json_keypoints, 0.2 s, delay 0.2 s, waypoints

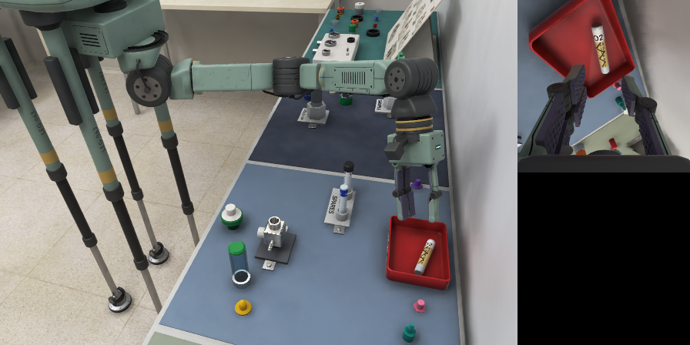R 924 -123 106, 27 -40 -88, 88 -28 40, 41. Camera 923 -732 654, -38 68 -62, 90 43 -7
{"arm": {"points": [892.2, -74.8, 210.9, 897.7, -114.4, 93.8, 951.1, -131.4, 117.9]}}

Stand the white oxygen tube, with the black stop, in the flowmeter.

{"arm": {"points": [865.7, -63.5, 265.1, 870.2, -87.8, 143.6, 916.6, -121.3, 168.0]}}
